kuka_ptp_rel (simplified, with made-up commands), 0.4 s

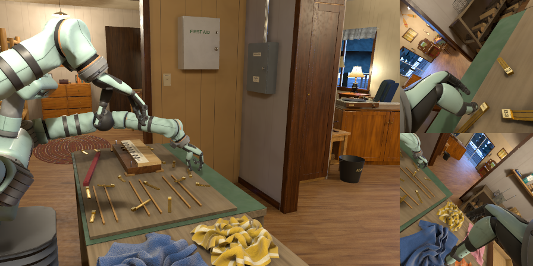R joints 66 136 -15 99 160 -102 45, 380 -413 365, 0 0 -100, 100 0 0, 81, tips 13 -10 103, 18 89 104, 3 90 105. L joints 114 29 -100 40 118 -55 36, 767 58 48, 0 0 -100, -96 28 0, 12, tips 13 -22 104, 13 -56 105, 6 -36 62. Torso joints 132. Base. Camera 255 -1131 506, 40 89 -23, 91 -41 1

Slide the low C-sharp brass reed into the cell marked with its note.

R: PTP_REL {A1 -0.09, A2 -0.14, A3 -0.03, A4 -0.11, A5 -0.11, A6 0.02, A7 -0.07}
L: PTP_REL {A1 1.19, A2 3.62, A3 -4.27, A4 11.63, A5 -6.64, A6 4.97, A7 9.54}
L: GRIP(9.7)
L: SET_thumb({thumb_x 0.3, thumb_y 3.8, thumb_z 1.2})
L: SET_index({index_x 0.1, index_y -3.5, index_z 1.1})
L: SET_middle({middle_x -1.0, middle_y -0.1, middle_z 1.9})
